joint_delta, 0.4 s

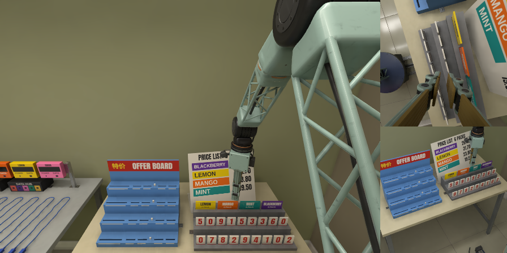R joints 1 32 109 1 41 -69, 738 -7 273, -2 1 -100, 92 -38 -2, 18. Torso joints 167. Base. Camera 73 210 858, 94 0 -34, 0 -100 0

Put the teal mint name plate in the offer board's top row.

R552558435487497298500
